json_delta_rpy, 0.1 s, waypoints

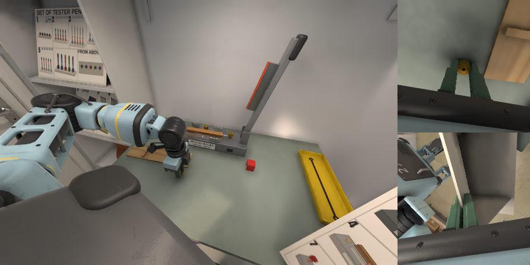R 353 -311 281, -41 28 -87, 72 -49 -50, 3. L 383 300 21, 1 -1 -100, 94 34 1, 20. Base. Head 37 39. Camera 175 51 481, 62 46 -63, 60 -80 0

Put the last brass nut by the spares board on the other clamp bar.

{"right": {"position": {"x": -0.6, "y": -0.3, "z": 0.4}, "rotation": {"roll": 0.1, "pitch": 0.1, "yaw": 0.4}, "grip": 0.00}, "left": {"position": {"x": 22.3, "y": 2.4, "z": 33.5}, "rotation": {"roll": -0.2, "pitch": 0.3, "yaw": 20.8}, "grip": 0.00}, "base": {"forward": 0.1, "left": -0.3, "turn_left": 0.0}, "head": {"pan": -1.0, "tilt": -0.5}}
